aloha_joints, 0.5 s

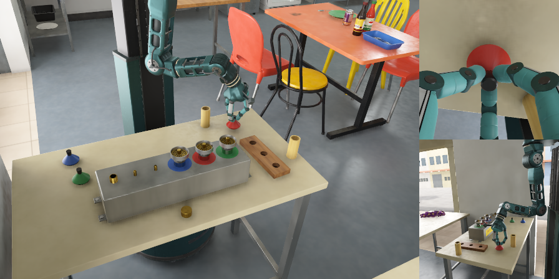R joints -22 -16 123 19 -72 150, 309 132 62, 0 0 -100, -61 -79 0, 11, tips 0 -14 151, 12 7 151, -12 7 151. Torso joints 752. Base. Camera 1113 -775 831, -58 56 -59, 68 74 3
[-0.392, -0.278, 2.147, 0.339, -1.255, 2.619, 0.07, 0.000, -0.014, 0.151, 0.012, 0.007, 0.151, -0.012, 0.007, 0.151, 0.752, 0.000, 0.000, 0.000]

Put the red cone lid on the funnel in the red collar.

[0.006, -0.157, 2.289, 0.500, -1.617, 2.464, 0.00, 0.000, -0.006, 0.147, 0.000, 0.000, 0.145, -0.001, 0.001, 0.144, 0.752, 0.000, 0.000, 0.000]
